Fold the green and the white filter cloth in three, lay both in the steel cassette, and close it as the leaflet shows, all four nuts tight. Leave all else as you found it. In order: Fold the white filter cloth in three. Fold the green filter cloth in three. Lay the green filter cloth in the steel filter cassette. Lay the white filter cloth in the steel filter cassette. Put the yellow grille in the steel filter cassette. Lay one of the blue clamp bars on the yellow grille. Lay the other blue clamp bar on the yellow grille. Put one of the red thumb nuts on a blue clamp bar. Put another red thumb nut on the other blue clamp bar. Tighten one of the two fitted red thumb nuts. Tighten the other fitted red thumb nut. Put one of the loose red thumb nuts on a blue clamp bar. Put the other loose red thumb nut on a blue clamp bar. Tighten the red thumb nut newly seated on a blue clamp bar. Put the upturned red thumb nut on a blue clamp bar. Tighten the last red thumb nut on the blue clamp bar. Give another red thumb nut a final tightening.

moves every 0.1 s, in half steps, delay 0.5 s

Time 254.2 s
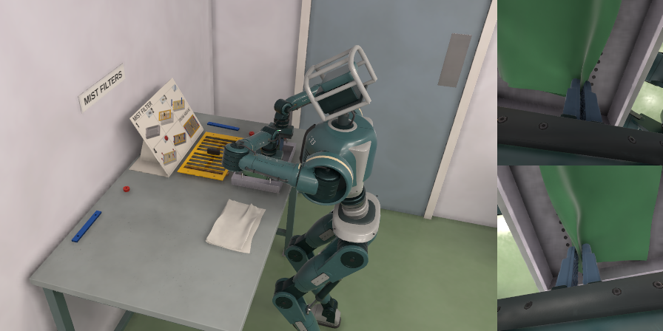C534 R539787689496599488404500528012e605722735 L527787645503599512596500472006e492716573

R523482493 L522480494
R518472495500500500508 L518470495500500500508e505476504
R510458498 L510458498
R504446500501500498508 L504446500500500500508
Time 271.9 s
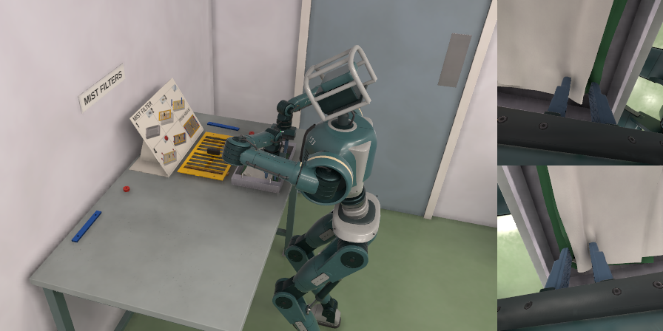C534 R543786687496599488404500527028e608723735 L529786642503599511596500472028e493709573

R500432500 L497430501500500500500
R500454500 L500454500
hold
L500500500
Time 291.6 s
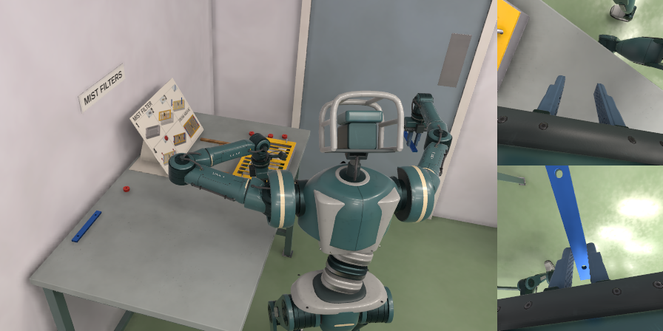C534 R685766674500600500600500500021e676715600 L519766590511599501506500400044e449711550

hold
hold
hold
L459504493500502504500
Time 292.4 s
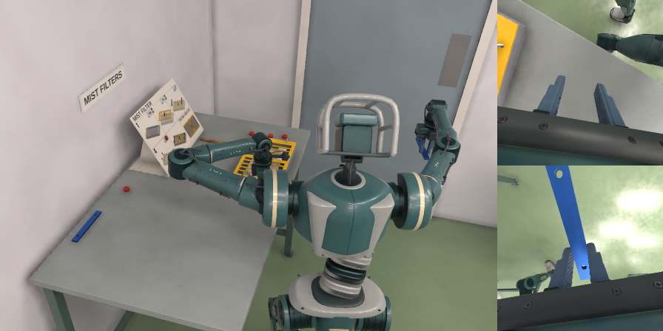C534 R693766662500600500600500492021e678715588 L521766591512599500499500400044e448712556

L384508481502506514500
L382508480501504513500
L384508481500504515503e504536421
L383508483502506516500
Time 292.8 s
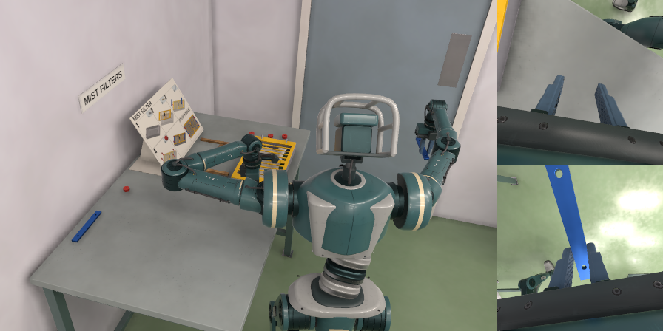C534 R693766662500600500600500492021e678715588 L507767589507600500497501400047e444717543

L383508483502506514504
L382508480502504514500
L384508481502504516500e514518449
L383508483502504516500e513516460
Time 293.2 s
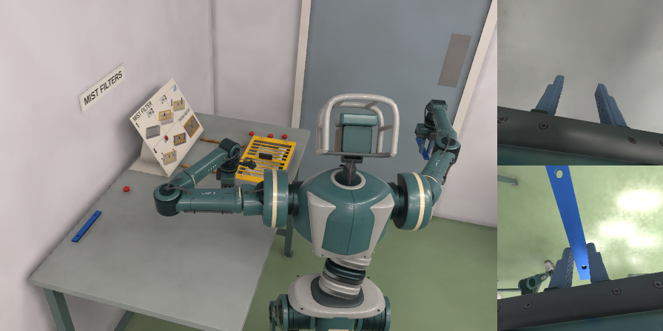C534 R693766662500600500600500492021e678715588 L483769585498600502493502400047e442724523

L383508483501506513500e512512468
L383508483502506514500e511508470
L384508481502506514503e510504474
L384506481502504516500e507506484
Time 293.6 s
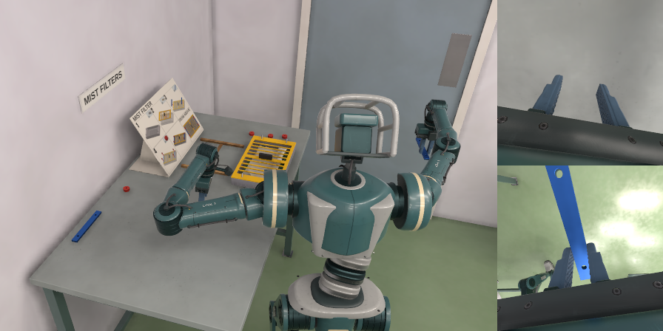C534 R693766662500600500600500492021e678715588 L458770581488599504490502401051e444730508

L383506483502504516500e504502491
L382508485502504514500e501500498
L381508482502506514500e498498504
L383506483502506514500e497496507
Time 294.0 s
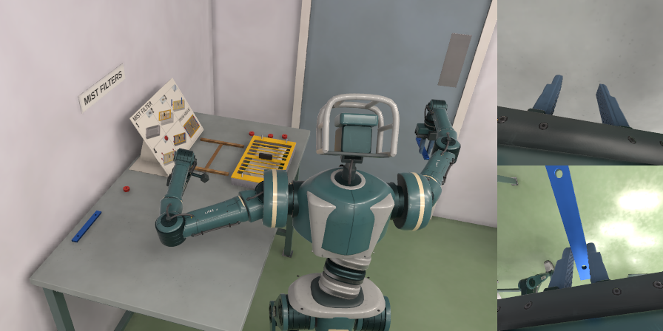C534 R693766662500600500600500492021e678715588 L434772577479598505486502401051e447733501

L383506483502506516504e494494513
L382506485502504516500e491492520
L382506485502504514504e490494526
L384504486502506514500e490494533
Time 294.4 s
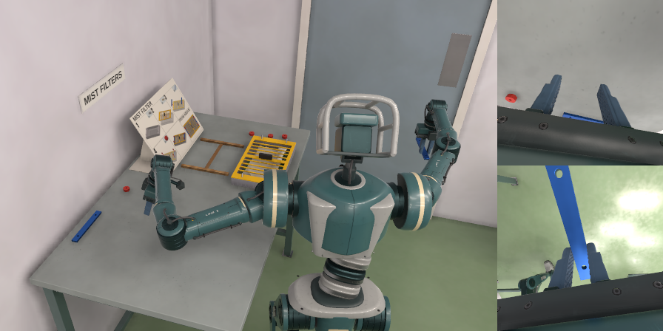C534 R693766662500600500600500492021e678715588 L410774573469595507483502402054e448733498

L384504486503506517500e487490540
L388506485502504514500e486488551
L401504487502504514500
L437500494
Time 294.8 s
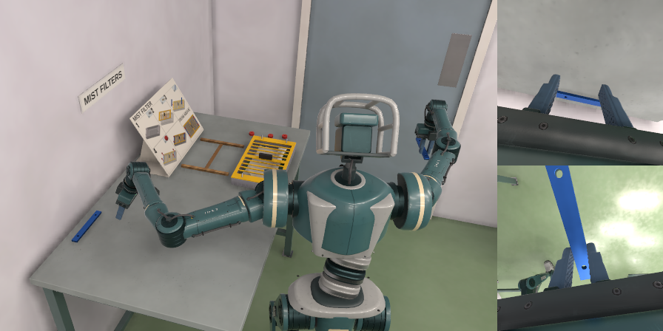C534 R693766662500600500600500492021e678715588 L385775570461592509479501402058e446732501

L475498498
hold
hold
L483518514
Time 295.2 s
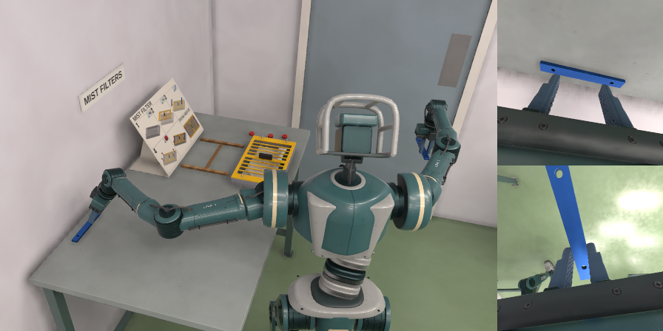C534 R693766662500600500600500492021e678715588 L362777566453588512476500403058e444730509

L468536523499502502500
L469540521
L481536509
L493532501
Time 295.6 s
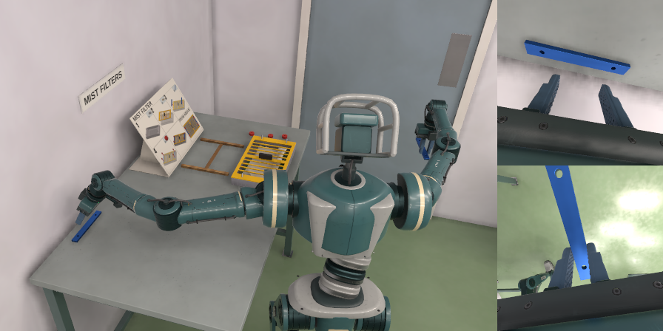C534 R693766662500600500600500492021e678715588 L354777565450585513475500403058e443729514

L503530497
L518522495e500502470
L530510491e503504444
L538502488e504508436
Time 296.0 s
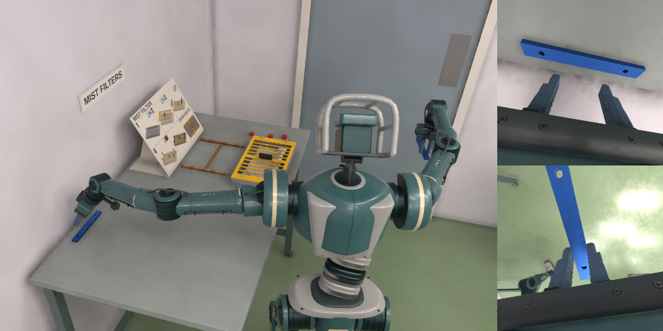C534 R693766662500600500600500492021e678715588 L349783568449585513474500404058e442726524

L540502489
L539502491
L538502488
L538502488
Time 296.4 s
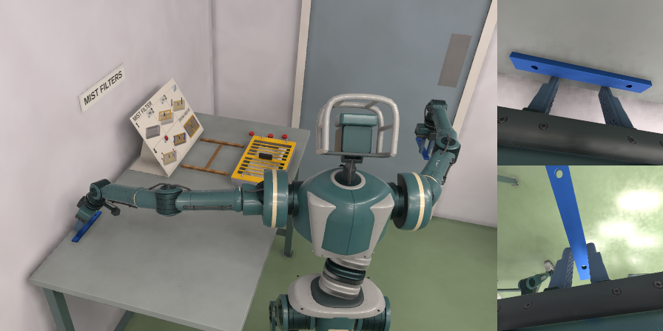C534 R693766662500600500600500492021e678715588 L349789568449585514474500404058e442726525

L538502488
L537502490
L537502490
L537502490e514506464
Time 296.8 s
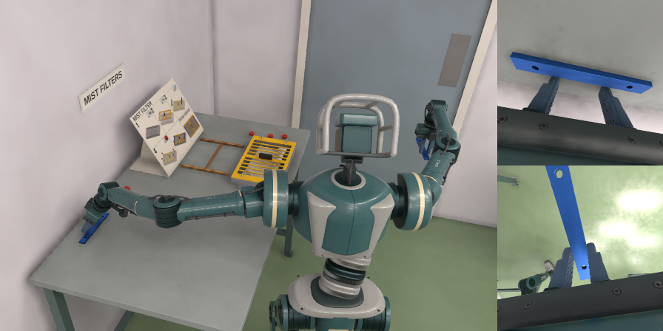C534 R693766662500600500600500492021e678715588 L357789566449585514474500403058e443727513

L535502489
L537502490
L535500491
L520492494
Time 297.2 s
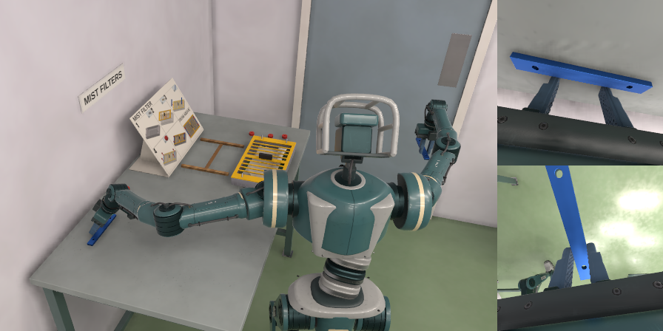C534 R693766662500600500600500492021e678715588 L365789564449585514474500403058e445727504

L504482500
L497484501
hold
hold
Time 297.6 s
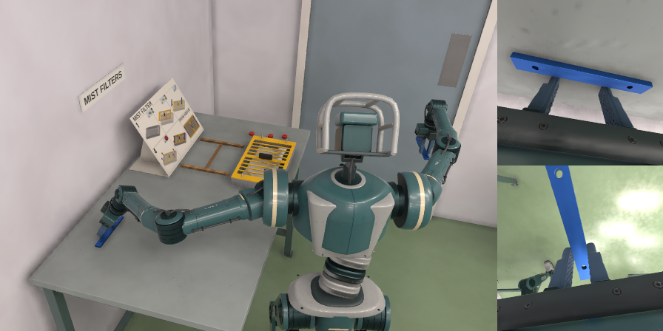C534 R693766662500600500600500492021e678715588 L372789562449585514474500403058e447727497

hold
L503476499
L507454499500494500500e504500491
L521458492503468497500e502502496
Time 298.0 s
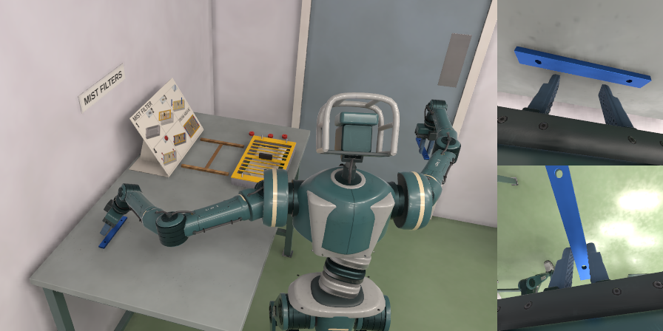C534 R693766662500600500600500492021e678715588 L375786561449585514474500404058e448727495

L534478487505440493500e496500509
L544492485504422491500e490494522
L551498483504414491500e486494531
L556500481504412491500e490502528
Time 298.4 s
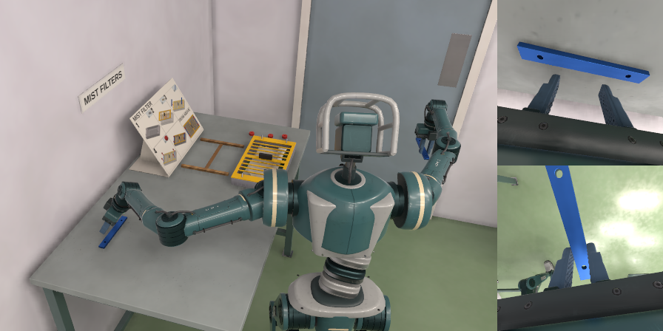C534 R693766662500600500600500492021e678715588 L375783561449585513474500403058e448726495

L558500482506412492500e489502530
L560500483506412492500e490500528
L560502483504412491500e493506525
L562500484504412491500e494500519
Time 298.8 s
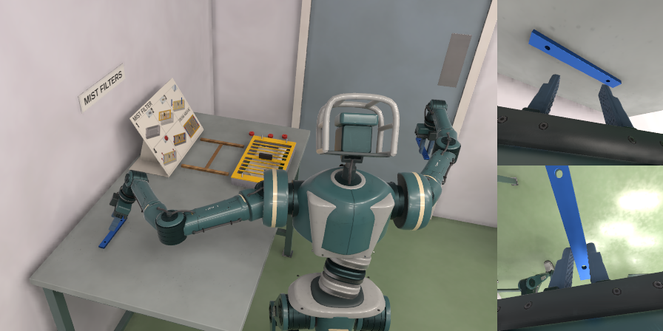C534 R693766662500600500600500492021e678715588 L383779558452588494518503402058e448726496

L561500486506414492497e496480509
Re500502500 L562502484509412495500e500470496
Re501496498 L561498486512412499497e505464483
L560500483510412502500e510466474
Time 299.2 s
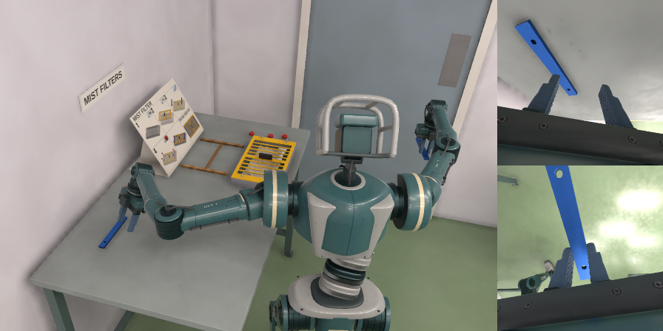C534 R693766662500600500600500492021e678716588 L395779555469591472573504432058e445726502

L559500485510414502496e514476464
L557500484510412502500e518492455
L550500485512412503500e523502449
L515500496508414506500e515504467
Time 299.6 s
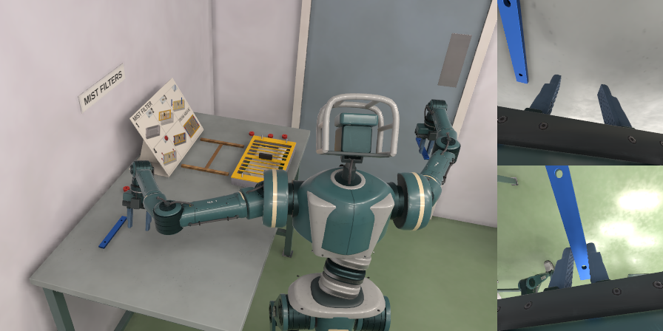C534 R693766662500600500600500492021e678715588 L408779552495594466599501488052e445723504

L477502507506414507500e504508491
L451504516508412508500e494508508
L443504516505414509500e495508511
L442502518501414512500e493502516
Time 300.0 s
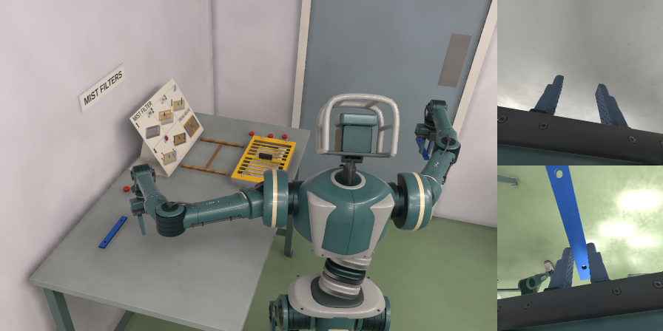C534 R693766662500600500600500492021e678715588 L420779548513596476587501550049e447719496

L442502518497414512500e489500524
L442502518494414513500e488502527
L441502515492414512500e490502528
L443502516493414510500e486500536
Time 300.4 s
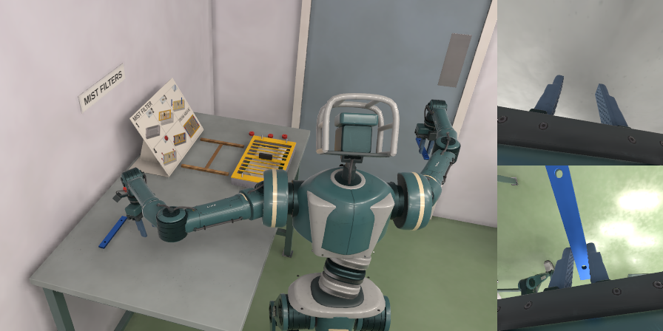C534 R693766662500600500600500492021e678715588 L415779550519598492540500591049e449720493

L442502518495414511500e489498535
L440504517494414513500e487500540
L441502515492414512500e490502542
L443502516493414510500
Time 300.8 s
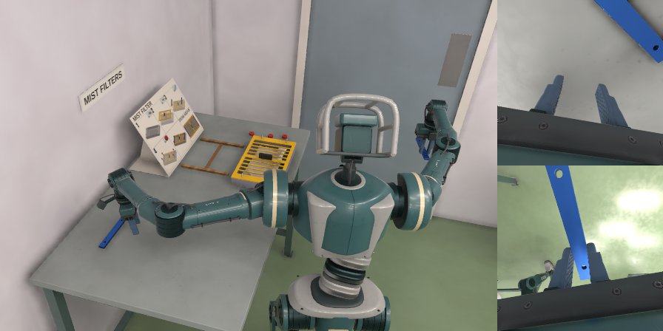C534 R693766662500600500600500492021e678715588 L403780553514599500479503598049e447720497

L448502514495422511500
L465500509497452507500
L486500502498482504500
L498500499
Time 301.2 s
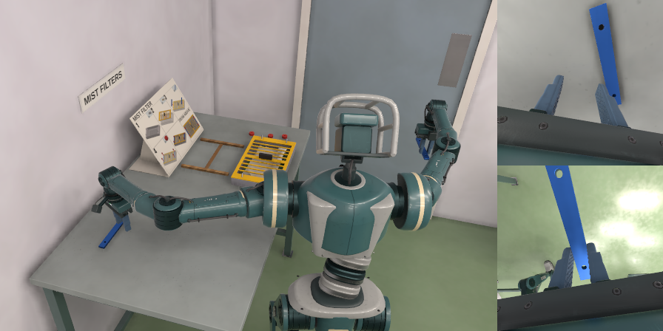C534 R693766662500600500600500492021e678715588 L391780557506600502425503566049e444720505

hold
L500504500
L497522501
L494540499
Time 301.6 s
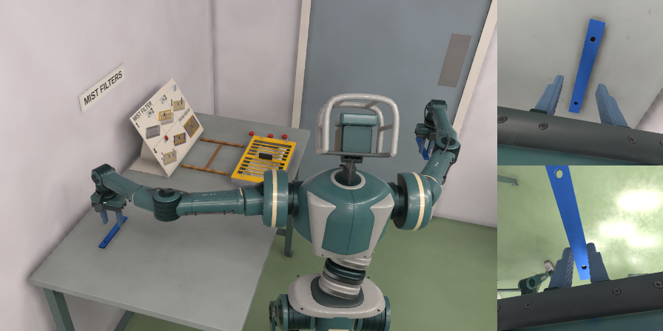C534 R693766662500600500600500492021e678715588 L382780559501600500404501526049e442721515

L494546499
L498542499
L500526500
hold
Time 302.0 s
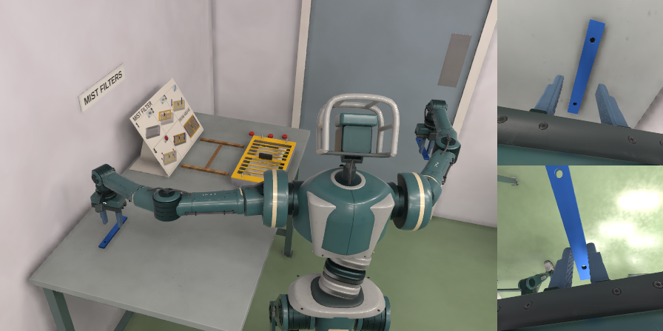C534 R693766662500600500600500492021e678715588 L382781559500600500403500526049e442721515

hold
L500500500500502500463
L500500500
hold
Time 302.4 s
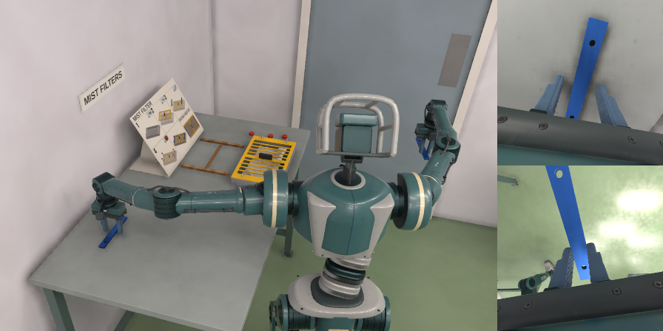C534 R693766662500600500600500492021e678715588 L381790559500600500404500526049e442721517

hold
hold
hold
hold
hold
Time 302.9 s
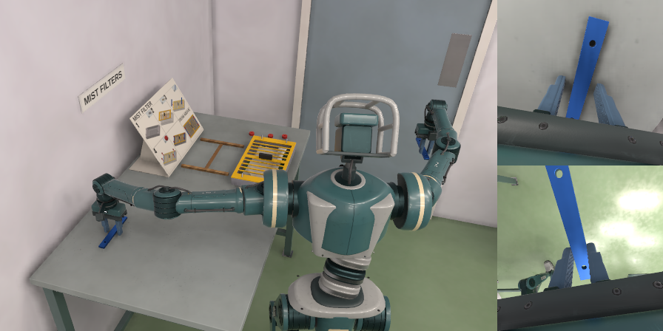C534 R693766662500600500600500492021e678715588 L381791559500600500404500527039e442721518

L500474500
L500444500
L500418500
L500408500e501498492
L500416500
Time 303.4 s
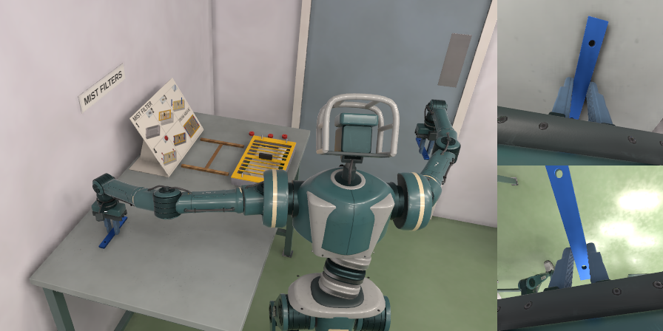C534 R693766662500600500600500492021e678715588 L381790559500600500404500527021e442721518

L500432500
L500462500
hold
L500500500
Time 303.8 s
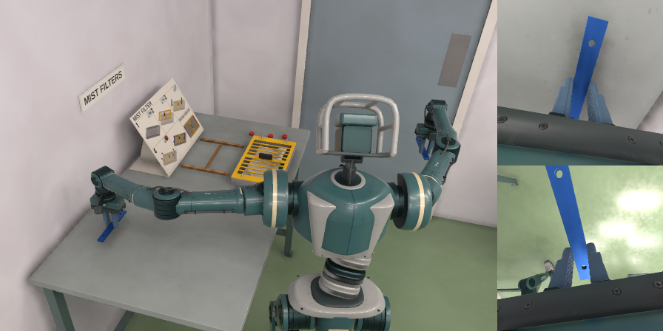C534 R693766662500600500600500492021e678715588 L381780559500600500404500527021e442720516

hold
B501500501
B506497507
B515492518
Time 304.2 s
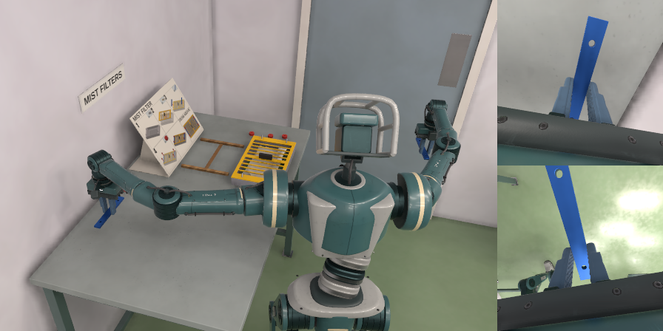C534 R693766662500600500600500492021e678715588 L381766559500600500404500527021e442720516

B527486531
B538481544
B547477554
B553474561
B558472567
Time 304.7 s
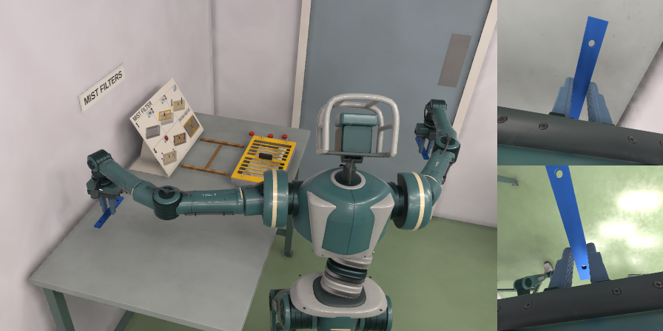C534 R692766663500600500600500493021e678715590 L381766558500600500404500527021e442720516

B560472569
B560472569
B557473566
B552475560
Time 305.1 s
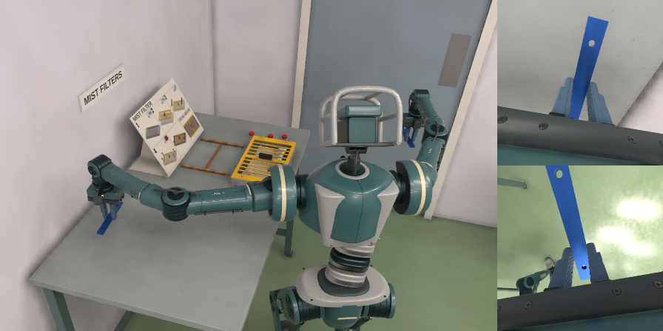C534 R681766691500600500600500505021e675715616 L384766550500600500401500515021e450720515

B545479552
B536483542
B526487531
B514492518
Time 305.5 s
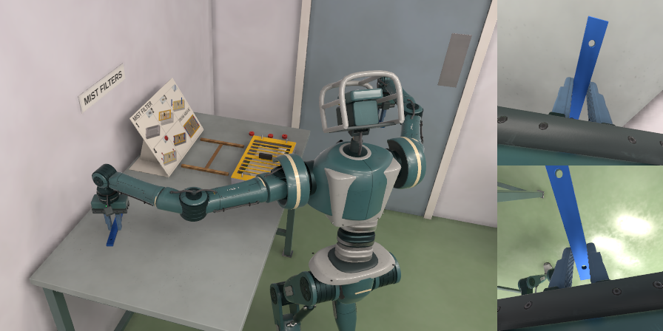C534 R655766733500600500597500524021e664715659 L392766536500600500400500495021e463720515

hold
hold
hold
hold
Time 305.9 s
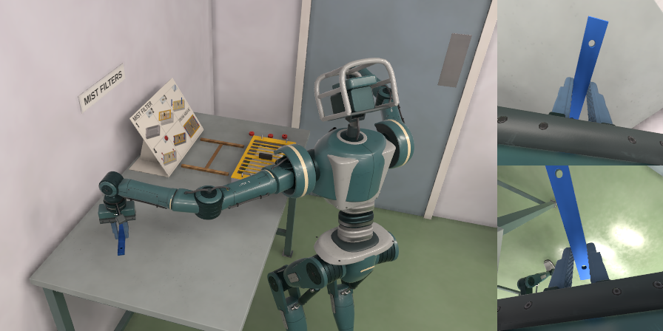C534 R628766763501600500592500539021e649715690 L399766527500600500402500480021e473720517

hold
hold
hold
R470502478500490500500 L523500521500532500500
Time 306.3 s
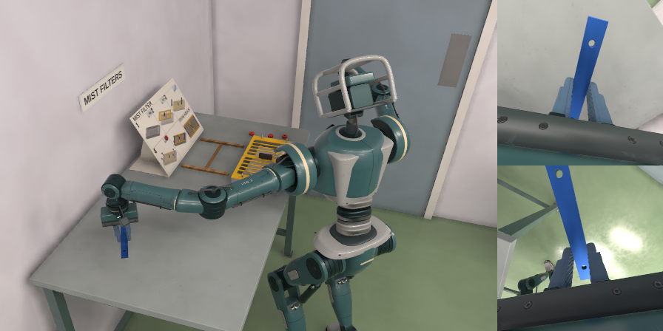C534 R622766767500600500591500542021e645715696 L401766525500600500403500476021e475720517

R441502456500480500500 L547502543500562500500
R421502441500476500500 L561502551501580498500
R416502439500474500500 L563502556503586499500e534500463
R408504435500472500500 L564502559503588499500e529504469
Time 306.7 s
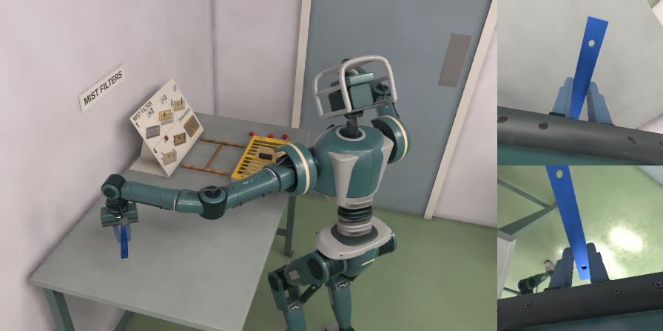C534 R623766767500600500591500542021e645715696 L401766525500600500403500476021e475720517

R409504433499472502500 L565502560501588498500e527504475
R411504434499472502500 L566502558501588498500e522504479
R411506434498470499500 L565502560501588498500
R409504433500470500500 L564500559502588496500
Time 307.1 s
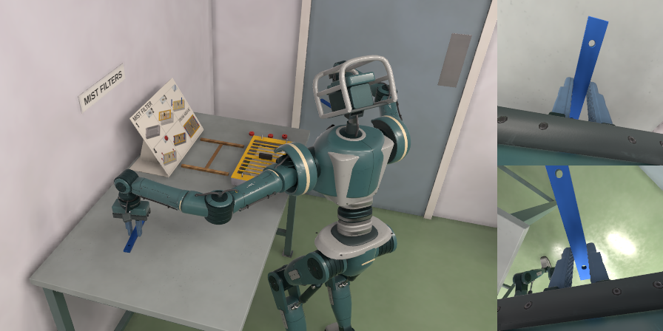C534 R610767758501600500584499554021e651715695 L410766533500600499402500520021e481719511

R410504436500472500500 L564502559502588496500
R410504436500472500500 L564502559501590498500e508506492
R411504434500472500500 L564502559503588499500
R411504434499472502500 L564500557501588498500
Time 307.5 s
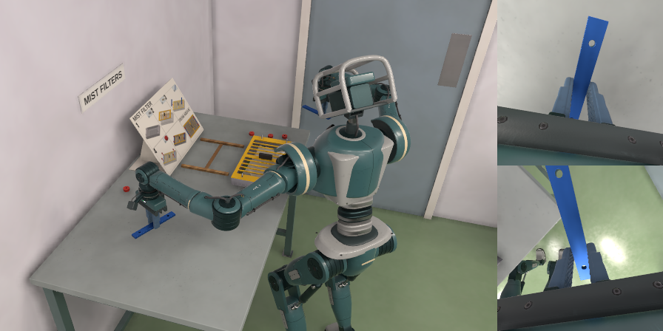C534 R591768744500600500571500570021e650715695 L424767545499600500434500575021e487720505

R410504436499472502500 L564500557501588498500
R408504435500472500500 L564502559501588498500e490502507
R414506438500472500500 L564502559501586498500e484510511
R431516450500478500500 L564502559501588498500
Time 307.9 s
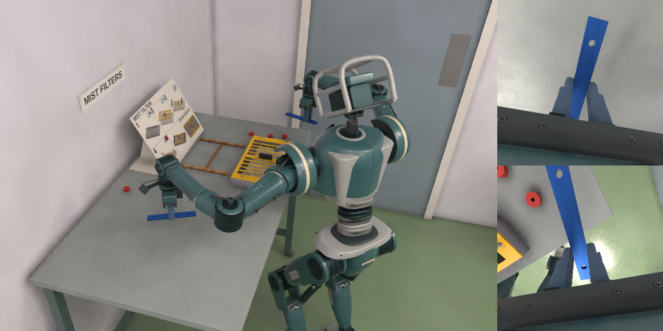C534 R572769730501600500555499584021e641715696 L438768558500600499492501600021e489719503

R454524466500486500500 L564500559501588498500
R477520483500492500500 L564502559501586498500
L564502557501586498500
L564502557501588498500e464508537
